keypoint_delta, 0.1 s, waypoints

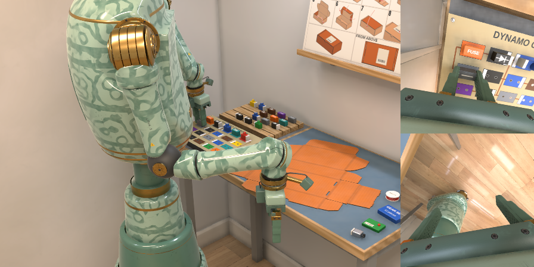R 137 869 1244, 0 100 0, -2 0 -100, 110. L -59 908 2021, 8 100 5, 59 -1 -80, 31. Base. Camera 927, -3 43 90, 100 7 0

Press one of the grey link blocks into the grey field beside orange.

R500501501 L501496500481500524517500476 B500500500
